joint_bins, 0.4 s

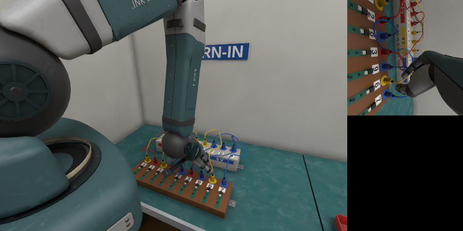R joints -7 59 134 -63 -51, 481 32 93, 41 -42 -81, 71 71 -1, 10, tips 15 29 124, 16 65 125, 6 43 75. Torso joints 798. Base. Camera 62 -236 508, 64 66 -39, 70 -71 -6

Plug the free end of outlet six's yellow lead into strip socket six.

128 131 126 128 128 26 128 128 128 128 128 128 128 128 128 128 128 128 128
